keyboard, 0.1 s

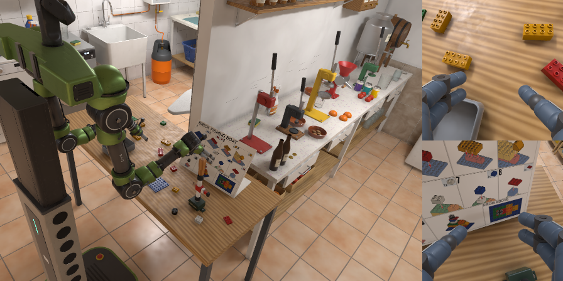R 101 1033 1299, 61 74 28, 59 -18 -79, 63, tips 0 -41 146, 12 39 147, -12 39 147. L -303 1152 1594, 16 80 58, 84 20 -50, 64, tips 0 41 146, 12 -40 147, -12 -40 147. Base. Camera 1259, 7 58 81, 99 -12 0

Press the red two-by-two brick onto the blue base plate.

R> d24 r7 s9 i3 e5 j3 x14 thumb 0 6 -2 index 0 -5 -1 middle 0 -5 -1 L> d8 r1 s1 i1 q4 l2 x18 thumb 0 -15 -3 index 0 12 -2 middle 0 12 -2
